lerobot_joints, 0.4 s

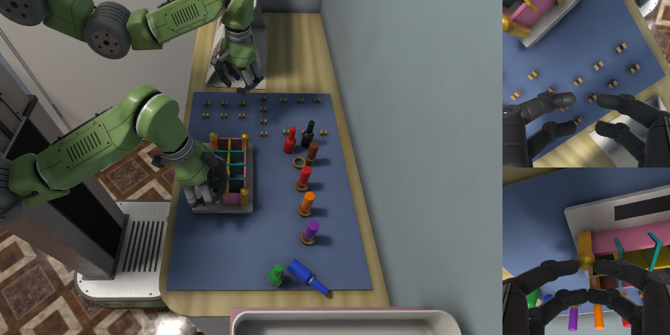R joints -20 -40 54 100 27 -115 -24, 420 -126 966, 38 -7 -92, 19 98 0, 14, tips 19 -15 131, 18 15 132, -18 7 130, -18 -5 130. L joints -1 -21 70 66 115 154 76, 463 189 998, 0 0 -100, -77 64 0, 21, tips 18 18 130, 18 -19 131, -18 -19 131, -18 19 131. Torso joints 807. Base. Camera 480 -461 1570, 2 55 -83, 100 -1 2
{"right_j1.pos": -20.2, "right_j2.pos": -40.4, "right_j3.pos": 54.1, "right_j4.pos": 99.8, "right_j5.pos": 26.7, "right_j6.pos": -114.9, "right_j7.pos": -23.7, "right_grip.pos": 11, "right_thumb_x.pos": 19.1, "right_thumb_y.pos": -15.0, "right_thumb_z.pos": 130.9, "right_index_x.pos": 18.4, "right_index_y.pos": 15.5, "right_index_z.pos": 131.6, "right_middle_x.pos": -18.4, "right_middle_y.pos": 7.5, "right_middle_z.pos": 130.0, "right_ring_x.pos": -18.4, "right_ring_y.pos": -5.2, "right_ring_z.pos": 129.8, "left_j1.pos": -1.3, "left_j2.pos": -20.9, "left_j3.pos": 69.8, "left_j4.pos": 66.2, "left_j5.pos": 114.8, "left_j6.pos": 154.0, "left_j7.pos": 76.0, "left_grip.pos": 17, "left_thumb_x.pos": 18.3, "left_thumb_y.pos": 18.1, "left_thumb_z.pos": 130.2, "left_index_x.pos": 18.4, "left_index_y.pos": -19.2, "left_index_z.pos": 131.0, "left_middle_x.pos": -18.4, "left_middle_y.pos": -18.5, "left_middle_z.pos": 130.6, "left_ring_x.pos": -18.4, "left_ring_y.pos": 18.5, "left_ring_z.pos": 131.0, "t1.pos": 806.8, "forward.pos": 0.0, "left.pos": 0.0, "turn_left.pos": 0.0}

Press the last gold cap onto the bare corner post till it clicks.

{"right_j1.pos": -20.0, "right_j2.pos": -40.9, "right_j3.pos": 55.9, "right_j4.pos": 100.1, "right_j5.pos": 28.1, "right_j6.pos": -117.3, "right_j7.pos": -23.1, "right_grip.pos": 21, "right_thumb_x.pos": 19.3, "right_thumb_y.pos": -20.5, "right_thumb_z.pos": 130.7, "right_index_x.pos": 18.4, "right_index_y.pos": 22.1, "right_index_z.pos": 131.4, "right_middle_x.pos": -18.4, "right_middle_y.pos": 16.0, "right_middle_z.pos": 130.4, "right_ring_x.pos": -18.4, "right_ring_y.pos": -15.3, "right_ring_z.pos": 130.2, "left_j1.pos": -1.3, "left_j2.pos": -20.9, "left_j3.pos": 69.8, "left_j4.pos": 66.3, "left_j5.pos": 114.8, "left_j6.pos": 154.0, "left_j7.pos": 76.0, "left_grip.pos": 17, "left_thumb_x.pos": 18.2, "left_thumb_y.pos": 18.2, "left_thumb_z.pos": 130.2, "left_index_x.pos": 18.4, "left_index_y.pos": -19.7, "left_index_z.pos": 130.6, "left_middle_x.pos": -18.4, "left_middle_y.pos": -18.4, "left_middle_z.pos": 130.7, "left_ring_x.pos": -18.4, "left_ring_y.pos": 18.8, "left_ring_z.pos": 131.1, "t1.pos": 806.7, "forward.pos": -0.1, "left.pos": -0.1, "turn_left.pos": 0.0}
